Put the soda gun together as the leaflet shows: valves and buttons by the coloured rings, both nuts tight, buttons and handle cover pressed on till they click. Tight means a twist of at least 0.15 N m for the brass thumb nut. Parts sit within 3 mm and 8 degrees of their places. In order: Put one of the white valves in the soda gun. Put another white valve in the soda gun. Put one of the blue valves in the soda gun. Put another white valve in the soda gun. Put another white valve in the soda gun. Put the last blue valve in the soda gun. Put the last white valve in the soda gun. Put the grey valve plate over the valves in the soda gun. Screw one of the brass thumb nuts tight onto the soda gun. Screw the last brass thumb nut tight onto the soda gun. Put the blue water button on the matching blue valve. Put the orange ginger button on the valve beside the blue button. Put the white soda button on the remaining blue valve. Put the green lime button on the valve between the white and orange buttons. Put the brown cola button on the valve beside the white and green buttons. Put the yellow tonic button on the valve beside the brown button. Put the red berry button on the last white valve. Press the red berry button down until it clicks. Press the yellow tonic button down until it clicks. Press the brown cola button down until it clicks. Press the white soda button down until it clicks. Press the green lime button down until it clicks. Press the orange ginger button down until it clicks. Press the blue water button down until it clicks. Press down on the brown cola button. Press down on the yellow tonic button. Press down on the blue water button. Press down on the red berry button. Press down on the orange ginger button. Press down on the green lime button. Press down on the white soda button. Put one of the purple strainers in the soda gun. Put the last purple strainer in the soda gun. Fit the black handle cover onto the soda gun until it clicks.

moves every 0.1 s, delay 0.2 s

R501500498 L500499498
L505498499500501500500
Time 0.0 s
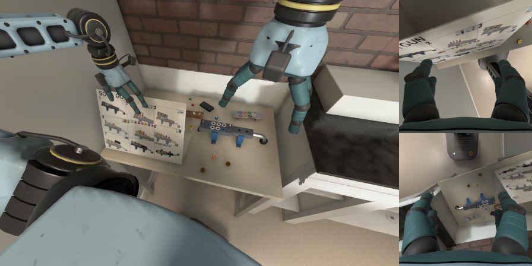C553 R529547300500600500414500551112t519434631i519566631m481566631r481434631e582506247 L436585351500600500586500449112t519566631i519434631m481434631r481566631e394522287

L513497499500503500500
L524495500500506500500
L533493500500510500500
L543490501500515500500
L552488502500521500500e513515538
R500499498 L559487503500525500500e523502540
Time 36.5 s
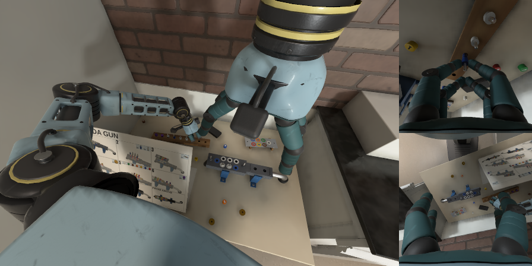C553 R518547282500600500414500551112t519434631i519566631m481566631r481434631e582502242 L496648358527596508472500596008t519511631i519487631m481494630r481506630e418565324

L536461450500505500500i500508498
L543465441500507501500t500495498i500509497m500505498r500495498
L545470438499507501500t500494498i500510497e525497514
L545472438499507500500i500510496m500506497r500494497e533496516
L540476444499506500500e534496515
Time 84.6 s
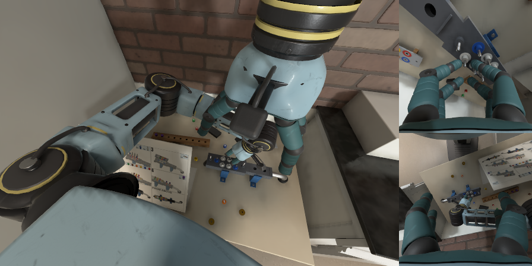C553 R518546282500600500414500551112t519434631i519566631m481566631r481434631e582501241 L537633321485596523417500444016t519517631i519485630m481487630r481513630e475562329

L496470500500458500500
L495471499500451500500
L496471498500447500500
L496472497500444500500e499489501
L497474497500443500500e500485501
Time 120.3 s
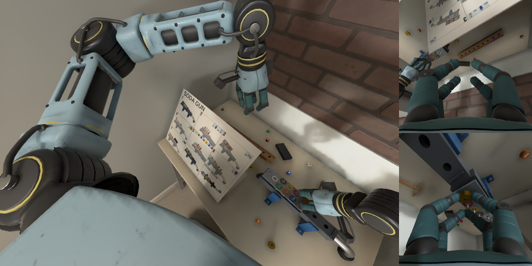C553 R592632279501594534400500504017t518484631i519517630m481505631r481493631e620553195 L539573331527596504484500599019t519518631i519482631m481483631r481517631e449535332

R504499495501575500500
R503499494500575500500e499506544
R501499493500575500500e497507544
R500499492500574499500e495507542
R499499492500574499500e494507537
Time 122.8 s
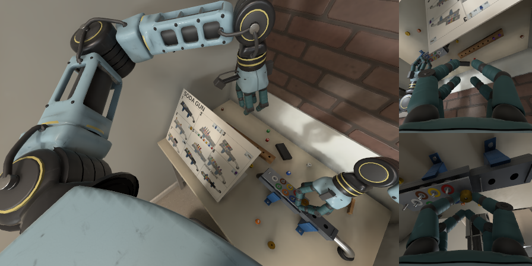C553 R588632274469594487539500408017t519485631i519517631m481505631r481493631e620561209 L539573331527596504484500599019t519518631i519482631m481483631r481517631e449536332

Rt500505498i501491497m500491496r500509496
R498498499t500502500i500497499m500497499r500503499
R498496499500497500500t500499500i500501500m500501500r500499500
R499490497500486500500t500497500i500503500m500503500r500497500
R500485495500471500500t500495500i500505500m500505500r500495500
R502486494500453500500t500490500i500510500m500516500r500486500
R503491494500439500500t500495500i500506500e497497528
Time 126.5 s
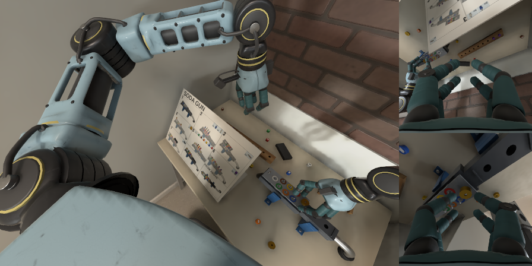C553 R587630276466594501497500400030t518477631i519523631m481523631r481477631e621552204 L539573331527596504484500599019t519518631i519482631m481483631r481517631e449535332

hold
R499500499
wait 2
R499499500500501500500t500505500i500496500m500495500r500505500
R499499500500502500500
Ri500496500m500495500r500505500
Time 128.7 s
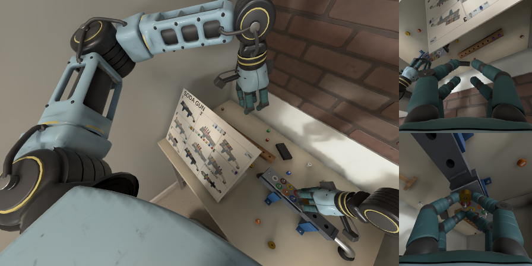C553 R591632279497594534401500490017t518484631i519517631m481506628r481493628e620553194 L539573331527596504484500599019t519518631i519482631m481483631r481517631e449535332

R506499496501574500500t500507497i500490496m500499499r500501499e502504537
R505499495500574500500m500498499e500505543
R504499494500573500500i500489496r500503499e498503545
R502499493500573500500t500509497i500486495m500495498r500505498
R501499492500573499500i500485494m500494497r500506498
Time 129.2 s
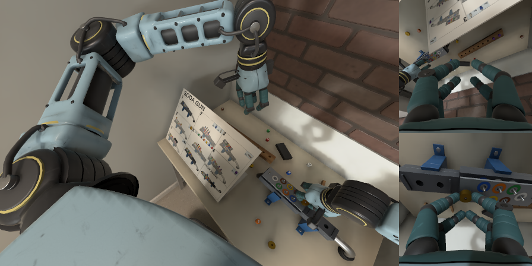C553 R594632278526594522436500577017t518484630i519517630m481507628r481493627e621555205 L539573331527596504484500599019t519518631i519482631m481483631r481517631e449535332

R500499492500573499500
R498499492500573500500e494508528
R496499492500573500500
R495499492500573500500
R494499493500573500500
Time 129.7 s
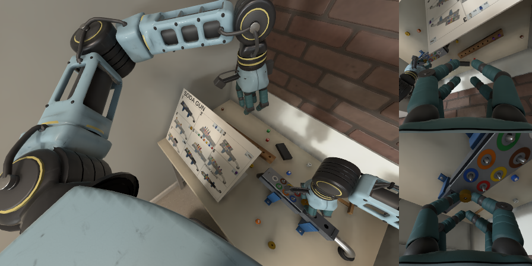C553 R595632274532594490528500596017t518484630i519516630m481506627r481494627e620558218 L539573331527596504484500599019t519518631i519482631m481483631r481517631e449535332

R493499494500573499500e498508505
R492499495500573499500e499506501
R491499496500573500500i500486495m500496498r500504498e501505494
R491499498500573500500e502505489
R491499500500572500500e503504484
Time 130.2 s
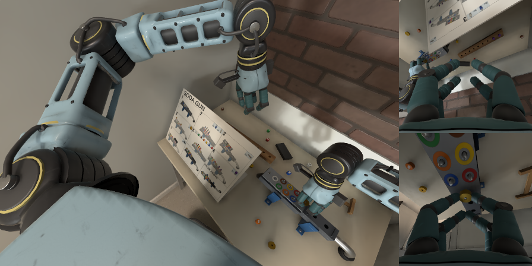C553 R593632272513594469592500539016t518484630i519516630m481506627r481494627e618561222 L539573331527596504484500599019t519518631i519482631m481483631r481517631e449535332

R492499501500572500500e504502479
R493499502500570500500t500508498i499487496m500497499r500503499
R493499503500566501500t500507498
R495499503500557501500i499488496r500502499
R496499503500546501500i499489496m500498499r500501499
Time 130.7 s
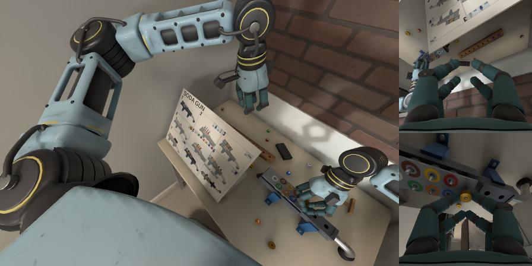C553 R589632272479594473579500439017t518484631i519517631m481507627r481494627e619562216 L539573331527596504484500599019t519518631i519482631m481483631r481517631e449535332

R497500501500530500500t500506498i499491497m500499500r500499500
Rt500505498i499492497m500501500
Ri499493497
R498499499i499492497
R498499499500500500500t501507498i499490497m500498500r500502500
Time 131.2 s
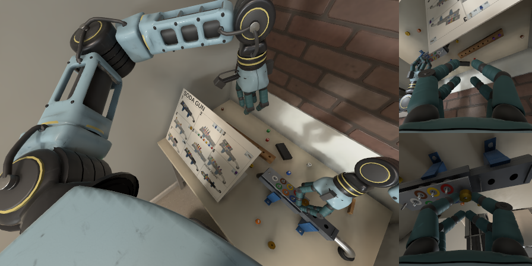C553 R588632274469594487540501408017t518483631i519517631m481507628r481492628e620562208 L539573331527596504484500599019t519518631i519482631m481483631r481517631e449535332

Rt501509497i499487495m500495498r500505498
Rt500507497i499490496m500496498r500504498
R499498499t499502499i500497499m500499499r500501499
R499496499500498500500t499499500i500501500m500502500r500498500
R500490498500486500500t500497500i500503500m500505500r500496500
R500485497500471500500t500495500i500505500m500506501r500494501
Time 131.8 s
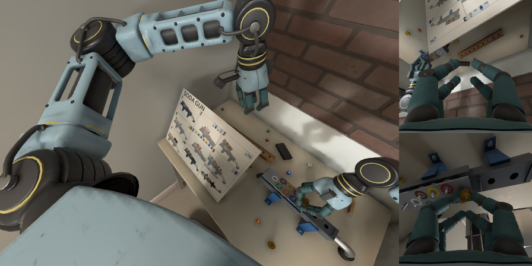C553 R588632274468594487540501408017t519483630i519517630m481507627r481493627e620562208 L539573331527596504484500599019t519518631i519482631m481483631r481517631e449535332

R502487496500452499500t500494500i500506500m500511502r500489502
R503492495500439499500t500496501i500503501m500511503r500489503e497496529
R505497495500430499500t500499500m500509502r500491502
R506498496500425500500r500494501
R507499497500423500500m500503501r500496501
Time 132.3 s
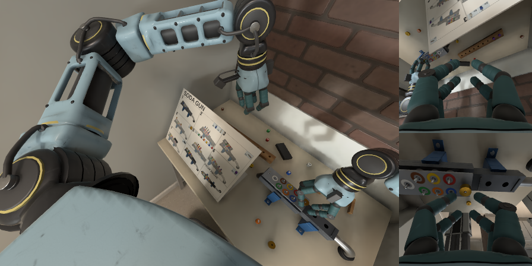C553 R589628273477594476573500432030t518477631i519522631m481517629r481484629e620562213 L539573331527596504484500599019t519518631i519482631m481483631r481517631e449535332

R508499499500422500500i500501500m500502501e496495520
R507499501500421499500e498493513
R507499503500421499500e499492508
R506499504500421499500e501491500
R505500505500421499500
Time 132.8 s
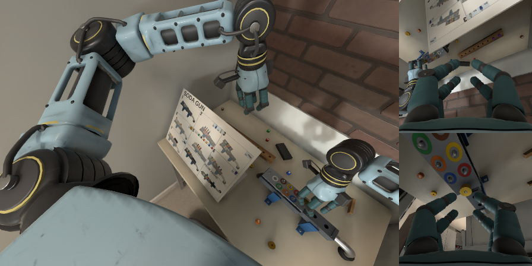C553 R592628271505594467599501516029t518477631i519523631m481522631r481477631e619560221 L539573331527596504484500599019t519518631i519482631m481483631r481517631e449535332

R503500506500422499500
R502500507500422499500
R500499507500422499500e505492473
R498499507500421499500e505491466
R496499507500421499500e504490462
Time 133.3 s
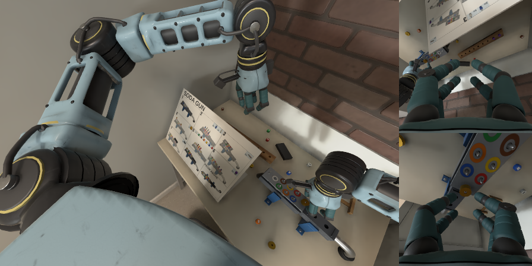C553 R595628274533594492524499597030t518477631i519523631m481523631r481477631e620557218 L539573331527596504484500599019t519518631i519482631m481483631r481517631e449535332

R495499506500421499500e502493458
R494500505500421499500
R493499504500421500500
R492499503500421500500
R491499502501421500500
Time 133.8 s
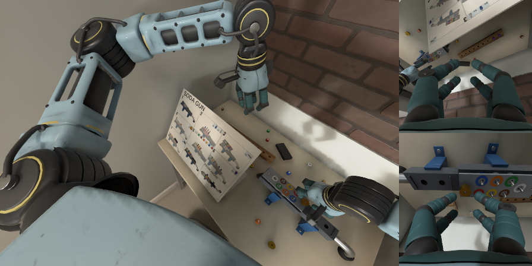C553 R594628278526594522435500576030t518477631i519523631m481523631r481477631e621554203 L539573331527596504484500599019t519518631i519482631m481483631r481517631e449536332

R491499500501421500500
R491499498502421500500
R492499497502421500500e501496506
R493499495502421500500e503496516
R493499495502423500500e503496524
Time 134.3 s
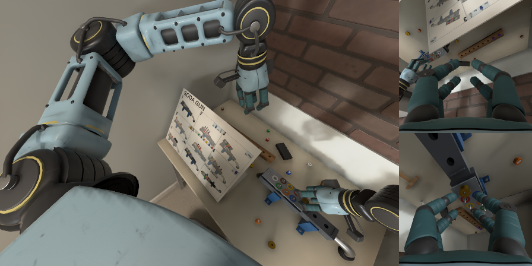C553 R590628279490594531404499471030t518477631i519523631m481523631r481477631e620553193 L539572331527596504484500599019t519518631i519482631m481483631r481517631e449535333

R494500493501428500500e503498529
R495502494501437500500e502499530
R497505494500449500500
R498508496500466500500
R498509497
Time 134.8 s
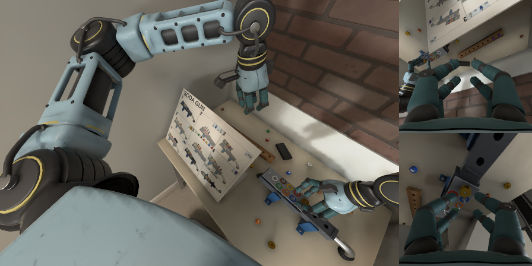C553 R588629277467594510472500404030t518477631i519523631m481523631r481477631e621552200 L539573331527596504484500599019t519518631i519482631m481483631r481517631e449535332

R499507498
R499504499
hold
hold
hold
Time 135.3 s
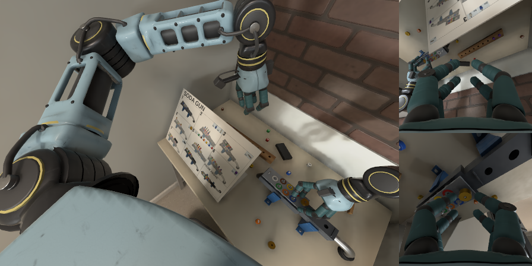C553 R587632275466594500501500400030t518477631i519523631m481523631r481477631e621553205 L539573331527596504484500599019t519518631i519482631m481483631r481517631e449535332

R499499499500501500500t500504500i500494500m500495500r500504500
R499499499500502500500
R499499499501503500500t500504500m500495500r500504500
R499500500501503500500t500504500i500496500m500496500r500504500
R499500500500504500500t500501500i500496499m500497499
R499500500500507500500t500504498i500491496m500492497r500507497
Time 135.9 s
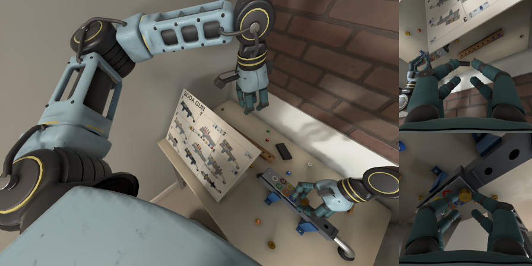C553 R587632275466594500500500400022t518481631i519519631m481518631r481480631e621553205 L539573331527596504484500599019t519518631i519482631m481483631r481517631e449535332

R500500501500517500500t500506497i500488495m500490496r500510496
R500499503500529500500
R501499504500544500500t500507498i500488496m500493498r500507498
R502499505500556500500t500508498i500487496
R504499505500565501500t500509498i500485495m500495499r500504499e498499478
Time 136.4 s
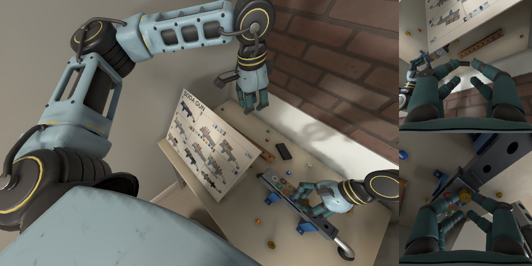C553 R587632276466594504489500401018t518482630i519517631m481510628r481489628e621554202 L539573331527596504484500599019t519518631i519482631m481483631r481517631e449535332

R505499505500570501500t501510497i500483494m500495498r500505498
R506499504500572501500
R506499502500572501500
R506499501501572500500i500483493
R507499499501573500500
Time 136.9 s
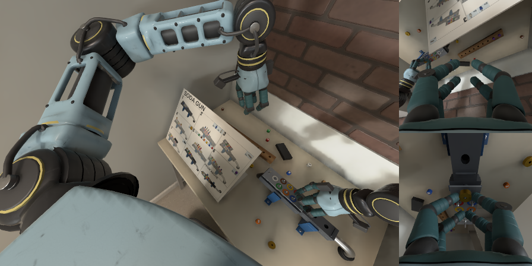C553 R589632279481594528417500445018t518483630i519517631m481506627r481493627e620554194 L539573331527596504484500599019t519518631i519482631m481483631r481517631e449535332

R507499498501573500500e502504522
R506499496500574500500e503503531
R506499495500574500500e502503538
R505499494500573499500e500506543
R504499493500573499500e499507542
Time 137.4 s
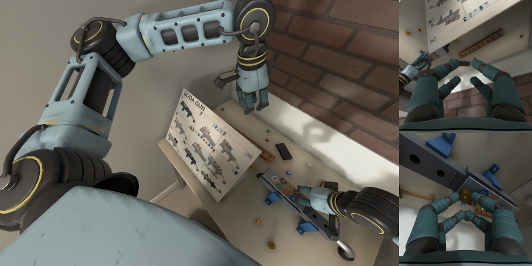C553 R593632279512594532407499537017t519483630i519516631m481506627r481493627e620555198 L539573331527596504484500599019t519518631i519482631m481483631r481517631e449535332

R502500492500573499500e497507542
R501499491500573500500
R499500491500573500500
R497499491500573500500
R496499491499573500500e494509524
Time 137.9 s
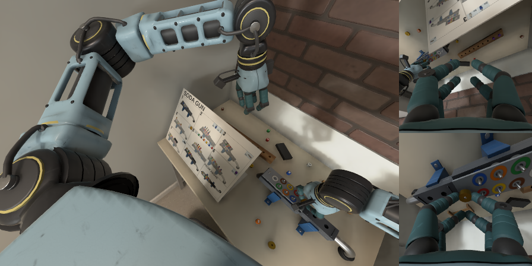C553 R595632276533594507479499598017t519483630i519516631m481506627r481493627e620557213 L539573331527596504484500599019t519518631i519482631m481483631r481517631e449535332

R494499492499573500500e495508518
R494499493499573500500e496508512
R492499494500573500500e497508506
R492499496500573500500e499508499
R491499497500572500500e500507495
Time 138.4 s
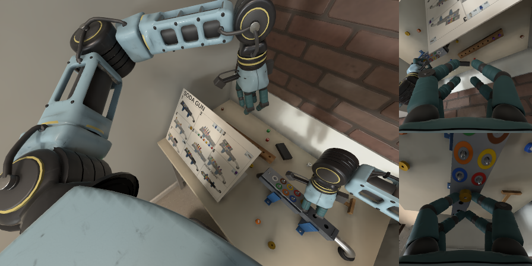C553 R594632273524594476570500571017t519483630i519517631m481506627r481493627e618561221 L539573331527596504484500599019t519518631i519482631m481483631r481517631e449535332

R491499499500572500500e502505489
R491499500499572500500e503504484
R491499502499572500500e503503482
R492499503499570500500e504501476
R493499504500566500500t499508497i501484493r500504498
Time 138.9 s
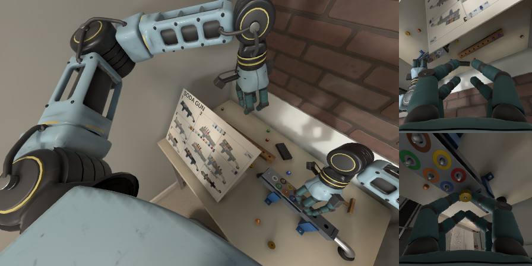C553 R591632271494594467598501482017t519483630i519517631m481506627r481493627e618563219 L539573331527596504484500599019t519518631i519482631m481483631r481517631e449535332

R495499504500557500500
R496499504500546500500i501484493
R497499502500530500500i501483493
R498499501
R499499500500507500500
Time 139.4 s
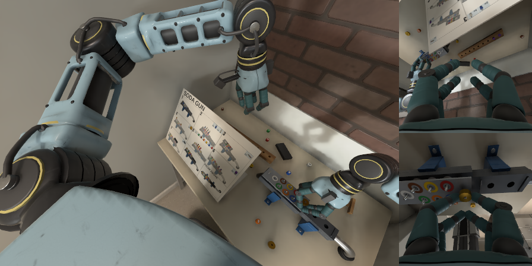C553 R588632273471594482552500415017t518483630i519516631m481506627r481493627e620564210 L539573331527596504484500599019t519518631i519482631m481483631r481517631e449535332

R499499500t501506498i501488496m500501500r500499500
Ri501488496
Ri501488496
Rt500503499i501493497m500501500r500499500
R499498499t500501500i500498499m500500501
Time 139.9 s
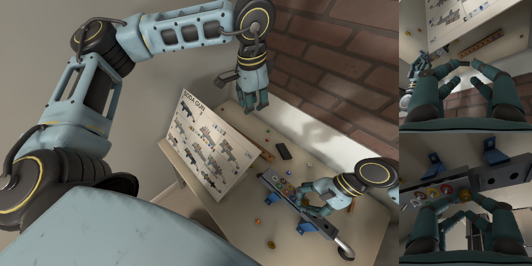C553 R588632274468594487539500408018t518483630i519517631m481506628r481492627e620564208 L539573331527596504484500599019t519518631i519482631m481483631r481517631e449535332

R499496499500497500500t500499500i500501500m500501500
R500490498500485500500t500497500i500503500m500503500r500497500
R501485497500470500500t500495500i500505500m500505500r500495501
R502487495500453500500i500504500r500496500
R503492495500439500500t500498500m500509502r500493502e497498528
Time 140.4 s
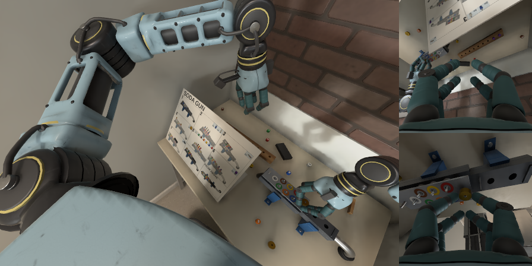C553 R588631274469594485546500411023t519480631i519519631m481509628r481490628e620564208 L539573331527596504484500599019t519518631i519482631m481483631r481517631e449535332

R505497496500430500500m500510502r500492502e496498530
R507499496500425499500i500501500m500509502r500492502e496496528
R507499498500423499500m500506502r500494502e496497523
R507499499500422499500m500504501e497495518
R507499500500421500500e498494512
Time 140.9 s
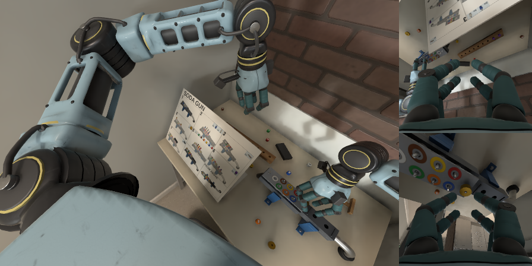C553 R590628271491594467597500474029t519477631i519523631m481520630r481480630e619563217 L539573331527596504484500599019t519518631i519482631m481483631r481517631e449535332

R507499502500421500500t500499500e500492505
R506499504500421500500r500499500
R505499506500421499500
R503500506500422499500
R502500507500422499500e505490480
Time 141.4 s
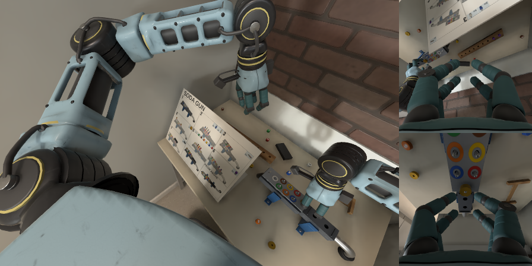C553 R594628273524594477570500572030t519477631i519523631m481523631r481478631e619560221 L539573331527596504484500599019t519518631i519482631m481483631r481517631e449535332

R500500507500422499500
R498499507500421499500
R496499507500421500500
R495499506500421500500
R494499505501421499500
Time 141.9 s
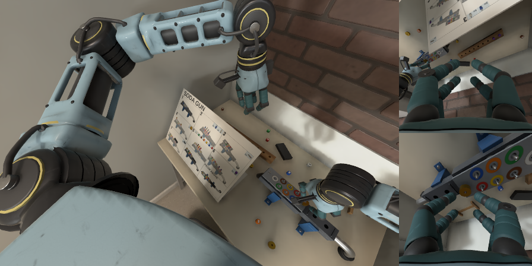C553 R595629276532594510472500596030t519477631i519523631m481523631r481477631e620557213 L539573331527596504484500599019t519518631i519482631m481483631r481517631e449535332

R493499504501421499500
R491499502501421499500
R491500501501421499500e498492474
R491499500501421500500e498494484
R492499499501421500500e500494496
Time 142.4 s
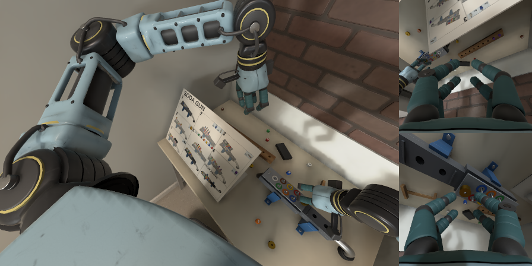C553 R592629279507594533403500523031t519476631i519523631m481523631r481477631e620556196 L539573331527596504484500599019t519518631i519482631m481483631r481517631e449535333

R493499497501421500500
R493499496502421500500
R493499495502423500500
R494500493501428501500
R495502493501437501500
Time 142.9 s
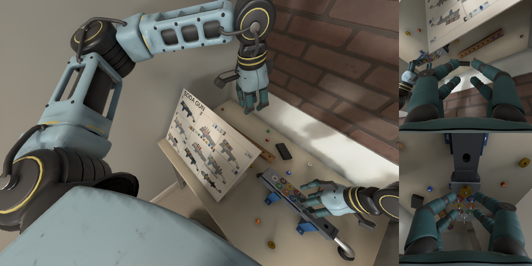C553 R589629278475594523432500427031t519476631i519523631m481523631r481477631e620554194 L539573331527596504484500599019t519518631i519482631m481483631r481517631e449535332

R496505494501449500500e501501529
R497508496501466500500e501499521
R498509497e500500515
R499507498
hold
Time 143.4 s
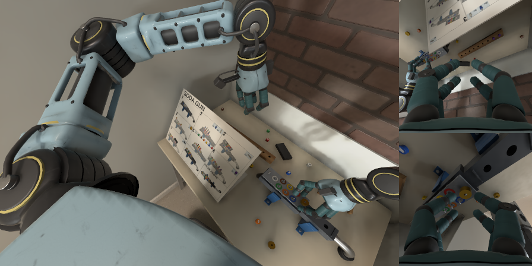C553 R587630276465594502495500400031t519476631i519523631m481523631r481477631e621554203 L539573331527596504484500599019t519518631i519482631m481483631r481517631e449535332

hold
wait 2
Rt500504500i500495500m500496500r500504500
R499500500499502500500
Rt500504500i500495500m500496500r500504500
R499500500500503500500t500504500i500495500m500496500r500504500
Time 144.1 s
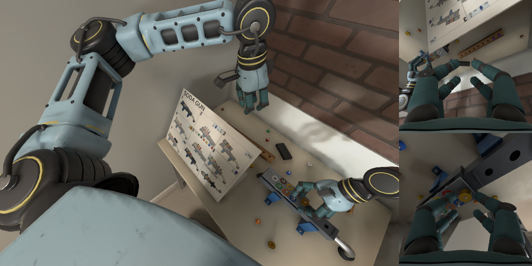C553 R587632275465594500501501400030t519477631i519523631m481523631r481477631e621554205 L539573331527596504484500599019t519518631i519482631m481483631r481517631e449535332

R499499500500504500500t500504500i500497500m500496500r500504500
R499499500500507500500t500501500i500496499m500497499r500503499
R499499501500517500500t500504498i500490496m500492497r500508497
R500499502500530500500t500508497i500484494m500487495r500513495
R501499504500545499500t500509496i500484493m500487495r500512495
